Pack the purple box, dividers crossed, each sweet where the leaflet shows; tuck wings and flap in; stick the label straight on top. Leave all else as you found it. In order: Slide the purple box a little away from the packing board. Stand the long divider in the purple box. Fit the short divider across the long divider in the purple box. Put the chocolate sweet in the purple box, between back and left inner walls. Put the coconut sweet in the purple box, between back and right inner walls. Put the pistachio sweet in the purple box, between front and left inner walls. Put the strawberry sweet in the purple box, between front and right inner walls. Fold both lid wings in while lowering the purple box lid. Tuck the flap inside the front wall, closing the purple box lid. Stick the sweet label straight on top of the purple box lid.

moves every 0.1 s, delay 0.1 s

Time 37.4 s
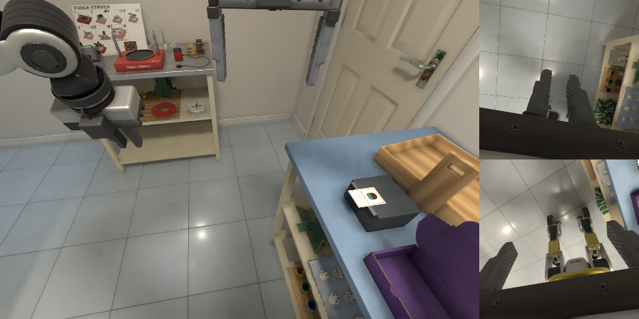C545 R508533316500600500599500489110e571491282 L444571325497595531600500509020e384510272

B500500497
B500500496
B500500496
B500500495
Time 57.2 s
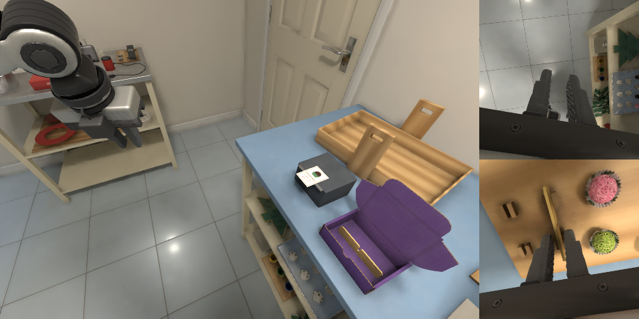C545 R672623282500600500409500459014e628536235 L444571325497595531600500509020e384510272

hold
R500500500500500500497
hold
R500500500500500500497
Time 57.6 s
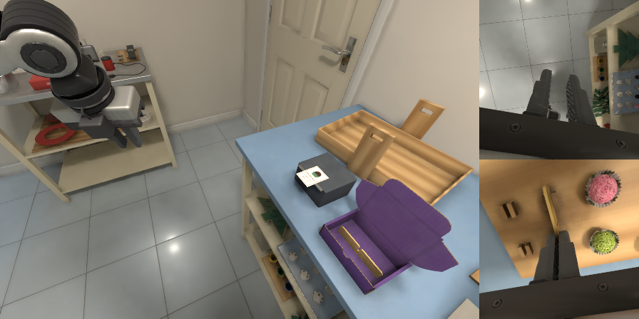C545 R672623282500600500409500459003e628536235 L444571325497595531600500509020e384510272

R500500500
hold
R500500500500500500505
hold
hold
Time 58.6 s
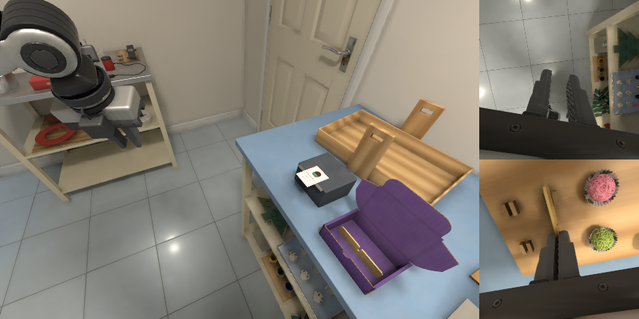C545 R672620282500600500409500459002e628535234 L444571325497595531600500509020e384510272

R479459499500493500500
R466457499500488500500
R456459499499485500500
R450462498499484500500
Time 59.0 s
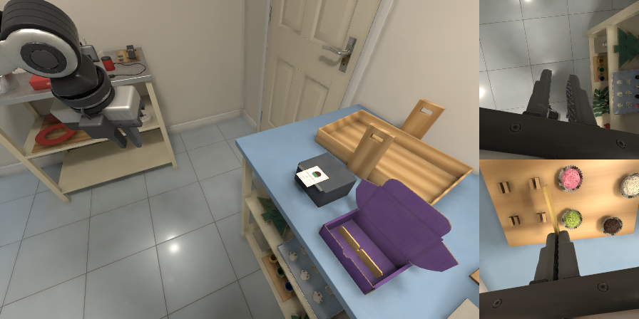C545 R661603282500600501415501447002e629533220 L444571325497595531600500509020e384510272

R447465497499484501500
R445468496499483501500
R443471496499483501500
R442474496499483501500e498504494
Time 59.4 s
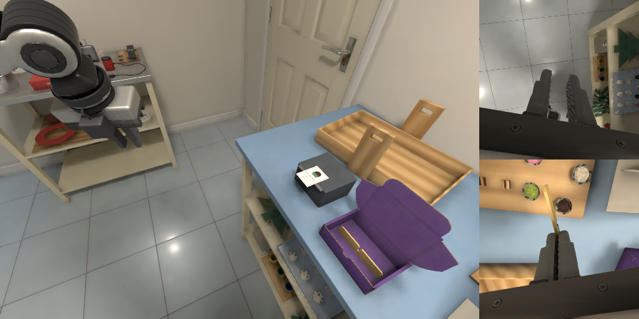C545 R639588281501600500430501428002e628534210 L444571325497595531600500509020e384510272

R441476496499483501500e500503498
R440478496500482501500e501499503
R439481495499482502500e501496511
R438485496499481502500
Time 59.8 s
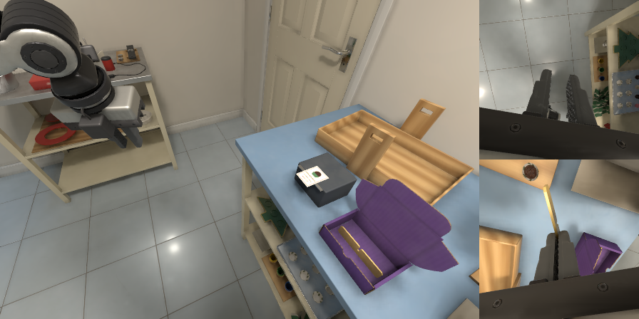C545 R614578279501600501450501413002e628535208 L444571325497595531600500509020e384510272

R437488497499480501500
R435494498499479501500
R435501500499478501500
R438512504499476501500
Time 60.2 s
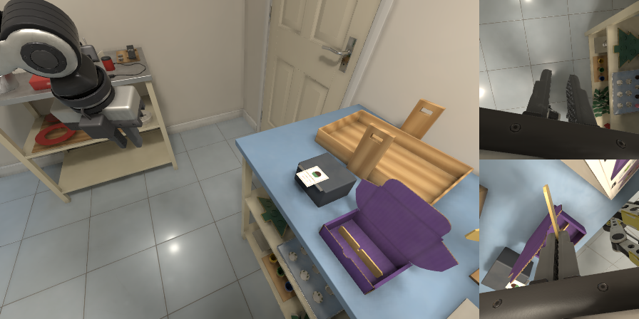C545 R587573278501600501477501403002e629531218 L444571325497595531600500509020e384510272

R444524508499474501500e493482554
R455538513499473502500
R469549518499474502500
R485556521499478501500
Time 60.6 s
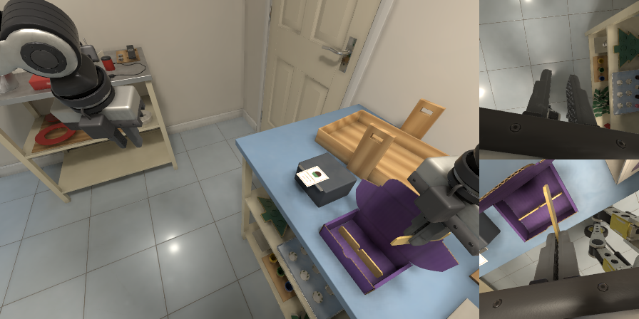C545 R567585282501600500515500401002e627524240 L444571325497595531600500509020e384510272

R496557523500482501500
R501551519500486501500e492514520
R502543513500490501500e493511516
R501532507
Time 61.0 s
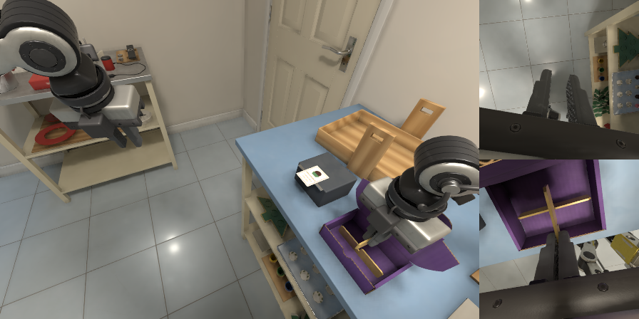C545 R565606291500600500538500408002e622529252 L444570325497595531600500509020e384510272

R500523502500498500500
R500513500
hold
hold
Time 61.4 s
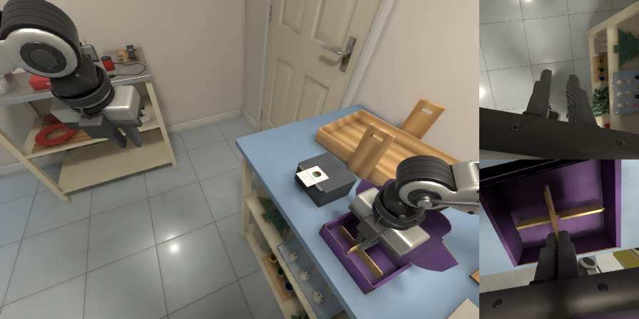C545 R565615292500600500541500409002e621533256 L444571325497595531600500509020e384510272

hold
R500503498
R500505498
R500507498
R500508500
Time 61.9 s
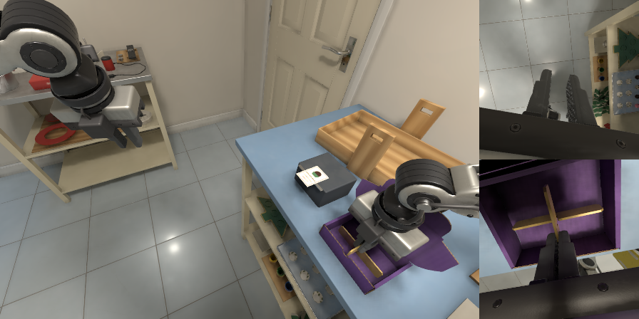C545 R565617292500600500541500409002e621533256 L444571325497595531600500509020e384510272

R500509500
R500508500
R500508500
R500507500
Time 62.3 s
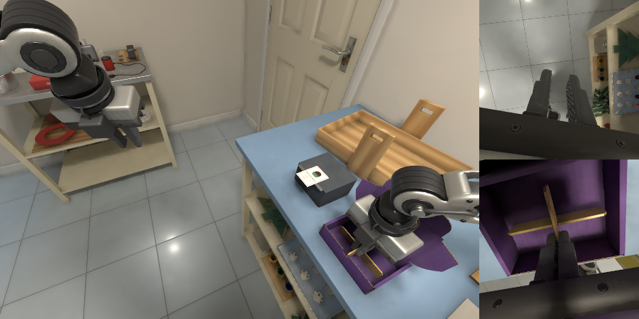C545 R565620291500600500541500409002e620535256 L444571325497595531600500509020e384510272

R500507500
R500506500
R500505500
R501503501
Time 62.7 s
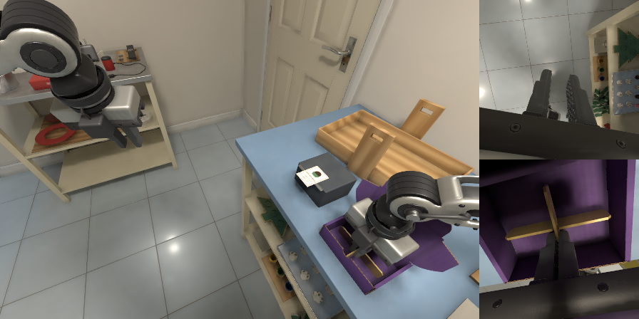C545 R565623291500600500541500409002e620536257 L444571325497595531600500509020e384510272

R503502502
R504501503
R503500502500501500500
R502500502
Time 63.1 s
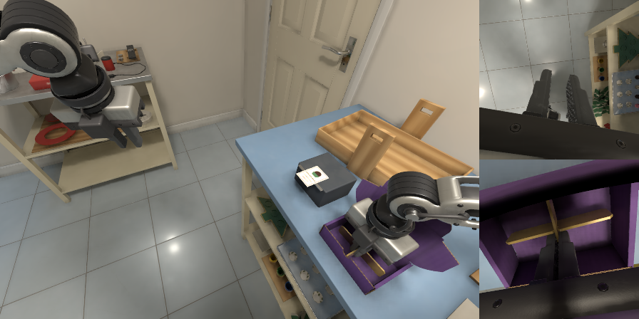C545 R566624292500600500541500409002e620536257 L444571325497595531600500509020e384510272

R500500501
hold
R499500499
hold
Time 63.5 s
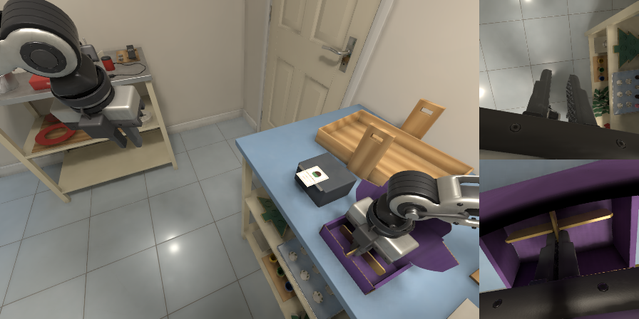C545 R566624293500600500540500408002e620536257 L444571325497595531600500509020e384510272

hold
hold
hold
R500500500500500500510
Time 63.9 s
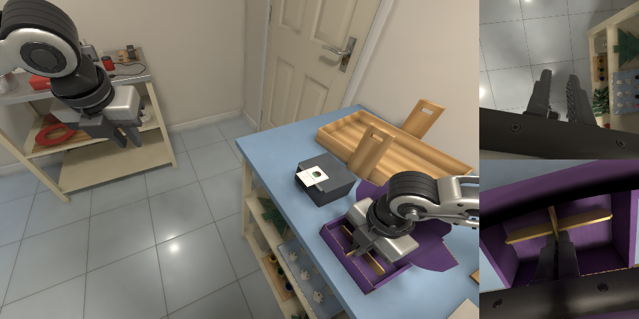C545 R566624292500600500540500409002e620536257 L444571325497595531600500509020e384510272

R500500500500500500509
hold
hold
R500495500
R500486500
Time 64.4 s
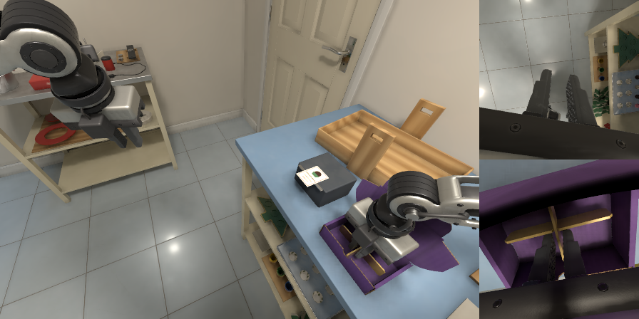C545 R566624292500600500540500409011e620536257 L444571325497595531600500509020e384510272

R498473497500501500500
R496460491500503499500
R503454481499510498500e509482478
R517456470498520497500e514484463
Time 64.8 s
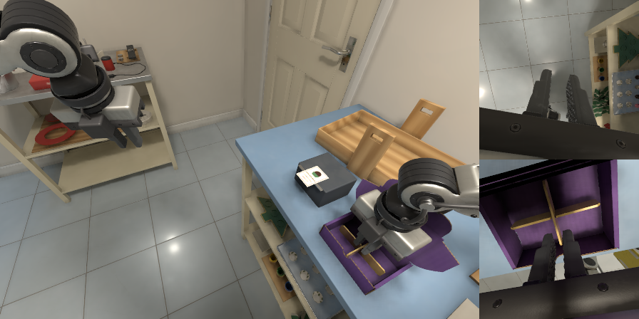C545 R566613291500600500539500408011e622533254 L444571325497595531600500509020e384510272

R528460466497528496500
R533463468496532495500
R536468476496533494500
R538475483496533494500
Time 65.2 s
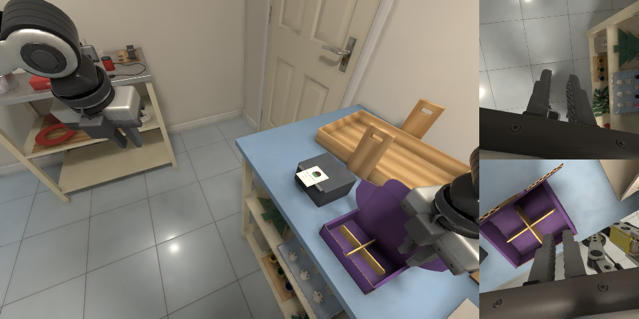C545 R576595278505600496503496400011e628529235 L444571325497595531600500509020e384510272

R540483491496533494500
R541492499496533494500
R543502506496533494500
R545511511496533494500
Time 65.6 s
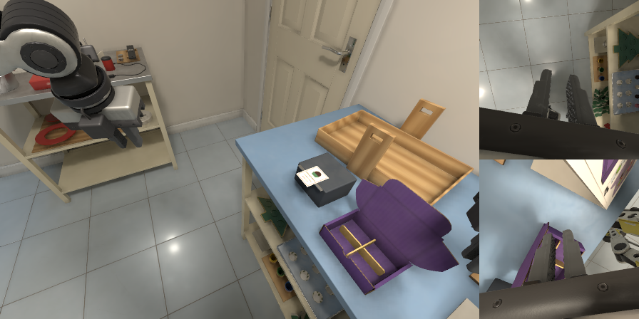C545 R592587274509599487456493411011e629531222 L444571325497595531600500509020e384510272

R546519514496533495500
R548526516497532495500
R549532515497530494500
R549535513497529494500
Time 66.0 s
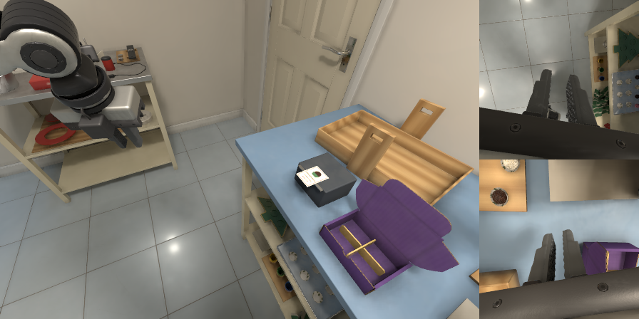C545 R612595279507597477419493443011e629531224 L444571325497595531600500509020e384510272

R548535508498527495500
R547533502498524495500e499501515
R539527499499519496500e499501514
R528518499499513497500e499501510
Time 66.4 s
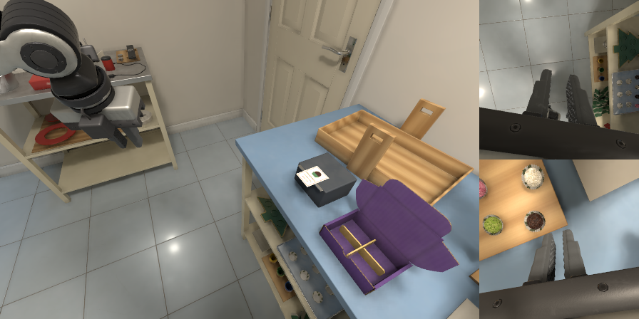C545 R632609282503595470402497480011e629532231 L444571325497595531600500509020e384510272

R517511498500507498500e500502506
hold
hold
R500500501500500499500
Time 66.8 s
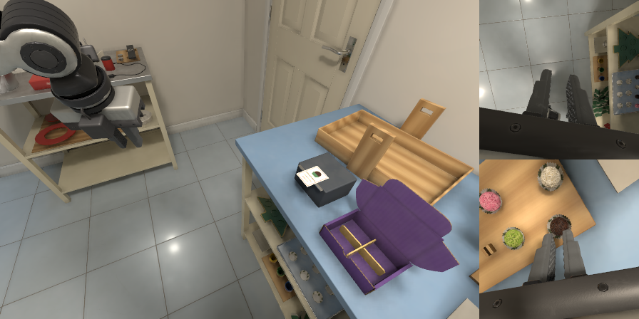C545 R640614282502595469400499492011e628532234 L444571325497595531600500509020e384510272

hold
hold
R500500499500500500535
hold
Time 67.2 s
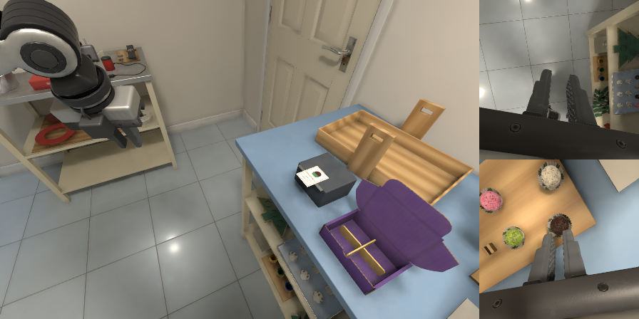C545 R640614282503595469400500493011e628532234 L444571325497595531600500509020e384510272

R500500500
hold
R500504499
R500511497
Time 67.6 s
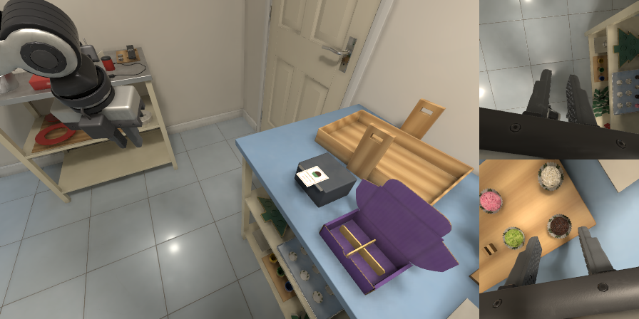C545 R640614282502595469400500493046e628532234 L444571325497595531600500509020e384510272

R500516496
R501519495
R501519494
R500516494
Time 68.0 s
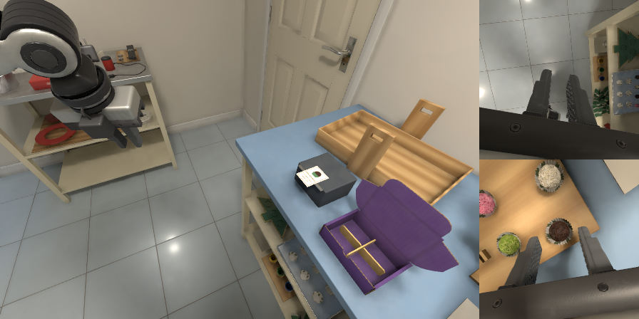C545 R640620280502595469400500493046e628534235 L444571325497595531600500509020e384510272

R500511496
hold
hold
hold
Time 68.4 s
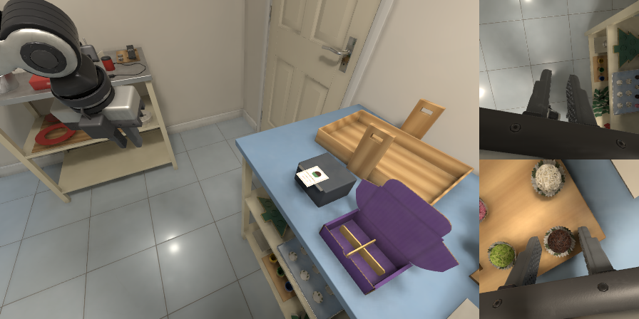C545 R640625279503595469400500493046e628535235 L444571325497595531600500509020e384510272

R500500500500500500497
hold
R500500500500500500497
hold
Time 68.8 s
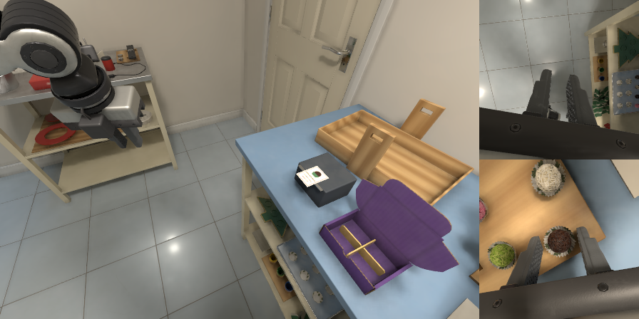C545 R640625279503595469400500493040e628535235 L444571325497595531600500509020e384510272

R500500500500500500497
hold
R500500500500500500497
hold
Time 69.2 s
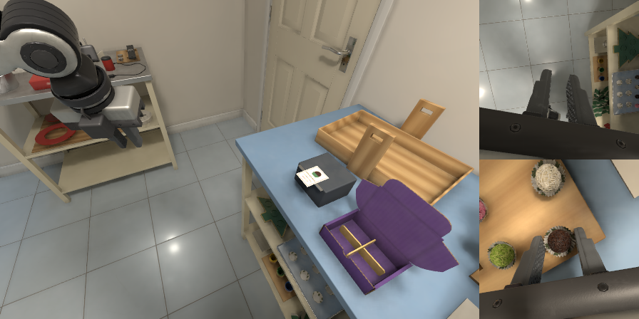C545 R640625279503595469400500493035e628535235 L444571325497595531600500509020e384510272

R500500500500500500497
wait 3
R500491500
R498480500
R492468501500497500500
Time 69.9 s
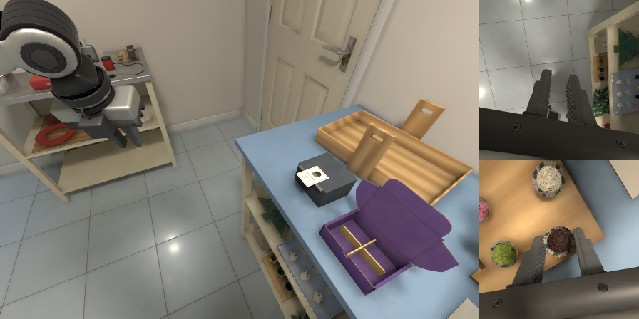C545 R640623279502595469400500493034e628535235 L444571325497595531600500509020e384510272

R485460502500494500500
R473458503500490500500
R461460502500486500500
R455463498499484500500
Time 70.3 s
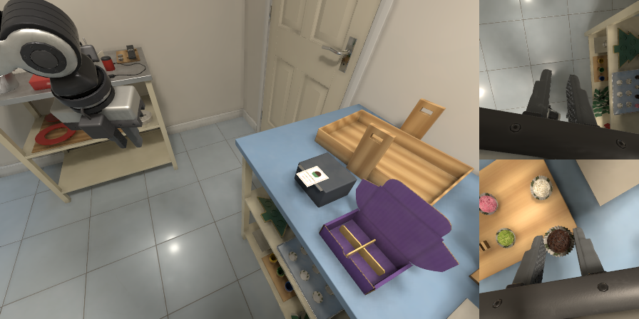C545 R632606280506595470402500481034e629532228 L444571325497595531600500509020e384510272

R453465493499482500500
R451469489499481501500
R449473486499479501500
R447479485499477501500
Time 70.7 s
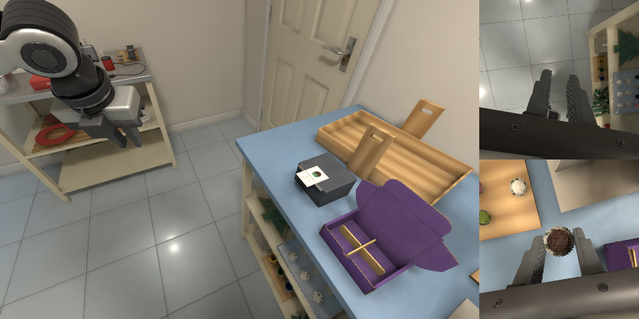C545 R611592276514595473410501456034e629531224 L444571325497595531600500509020e384510272

R447485485499474500500e498493515
R449494490499471500500e497489527
R453503497499468501500e494488537
R461513507499468501500
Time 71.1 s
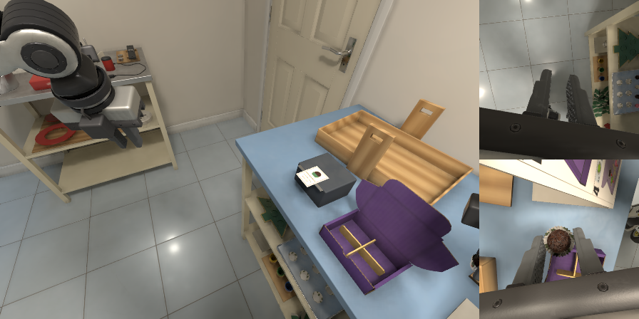C545 R590587271525595480435501424034e629529231 L444571325497595531600500509020e384510272

R468520516499468501500
R475527526499468501500
R481530533500467501500
R486532539500467501500e484505534
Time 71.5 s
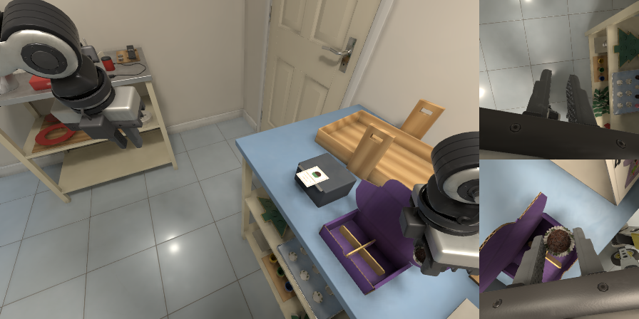C545 R577596280531595493477500403034e624527249 L444571325497595531600500509020e384510272

R488532542500468501500e483505531
R490528541501470501500
R492524537501472501500
R495518528500478500500
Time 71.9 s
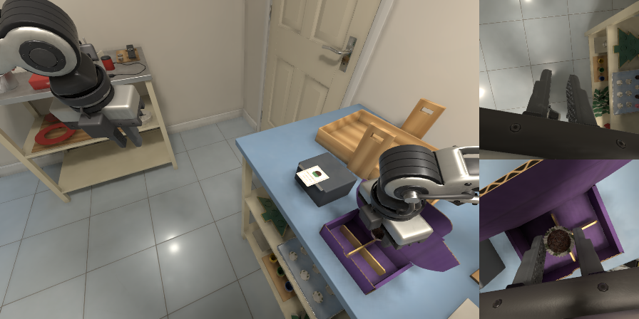C546 R572608296530595507523500403034e617529263 L444570325497595531600500509020e384510272

R496512519500485500500
R498505510501492500500
hold
hold
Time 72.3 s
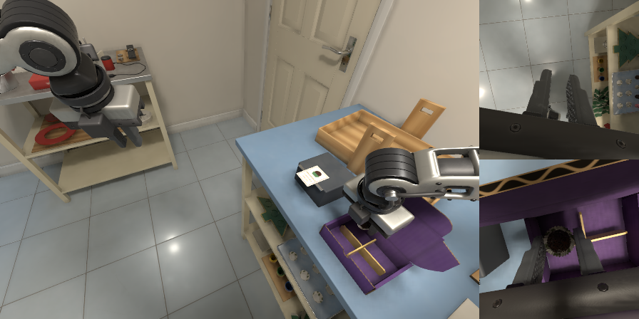C545 R571612304529595513541500409034e614531267 L444570325497595531600500509020e384510272

R502507500
R503515501
R503520501
R502520501
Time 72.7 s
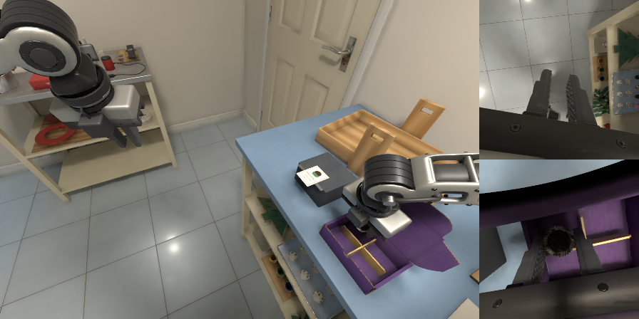C545 R572617304529595513541500409034e614532267 L444570325497595531600500509020e384510272

R501520501
R500518500
R500513500
R500508501
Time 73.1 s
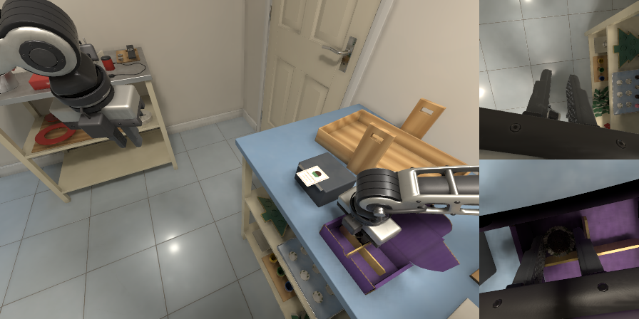C545 R572625304529595513541500409034e612536268 L444570325497595531600500509020e384510272

R500504501
hold
hold
hold
R500500500500500500504
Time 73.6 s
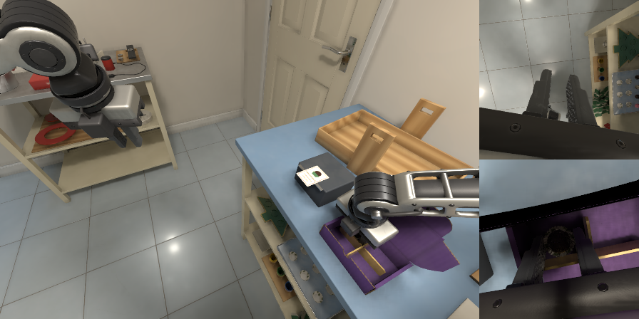C545 R572626304528595513541500409034e612538269 L444570325497595531600500509020e384510272

hold
R500496500
R500489500
R500481500
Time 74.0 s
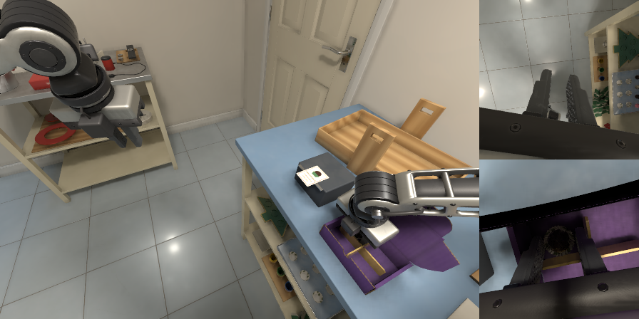C545 R572625304529595513541500409038e612537269 L444570325497595531600500509020e384510272

R499475500e505484496
R496469494500503500500
R493464483500509500500
R495464471499518500500
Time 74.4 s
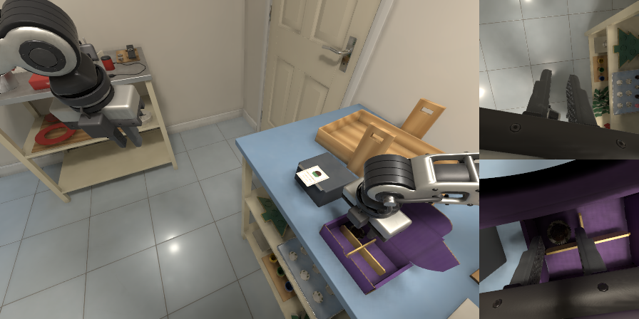C545 R571613302529595512538500408038e614532267 L444570325497595531600500509020e384510272

R501468462499527500500
R508471459500532500500
R512472459500534500500
R514474461499534500500e516491470
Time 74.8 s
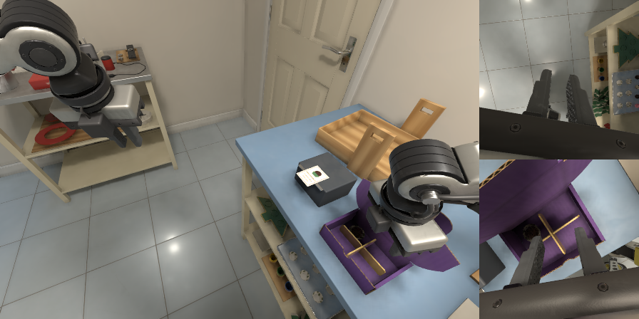C545 R572599286531595500500501400038e618527260 L444570325497595531600500509020e384510272

R517476466499534500500
R520479473499534500500
R524483480499534499500
R527487487499534499500
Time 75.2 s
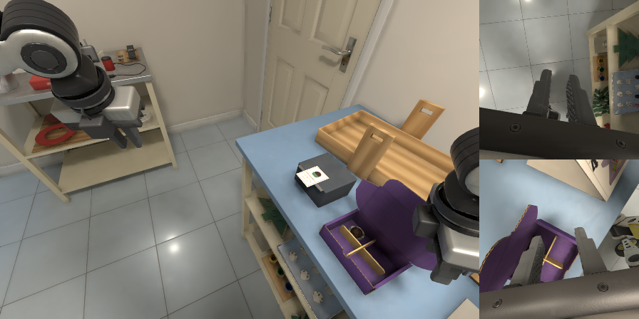C545 R580590273526595485452500412038e625526246 L444571325497595531600500509020e384510272

R530491493500534500500
R534496500500533500500
R538502505500533500500
R542509510499533499500
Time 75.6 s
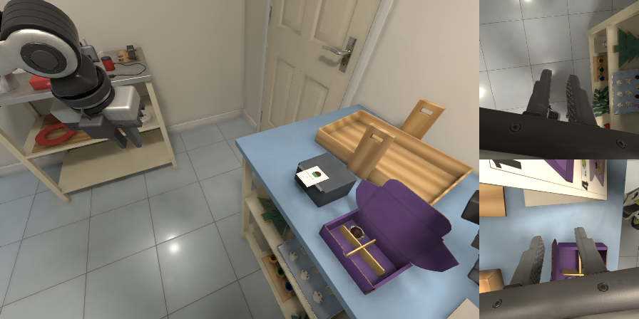C545 R593587271516595474416500446038e629529230 L444571325498595531600500509020e384510272

R546515512500533499500
R549521510500532499500
R551527505500531500500
R551531498500529500500
